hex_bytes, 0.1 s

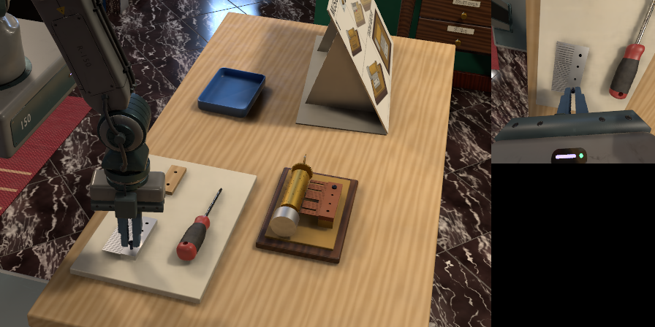R -153 853 974, -1 100 0, 100 1 1, 7. Base. Camera 898, 2 58 81, 100 -4 0

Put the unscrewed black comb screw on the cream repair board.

800802817800800800F46800800800
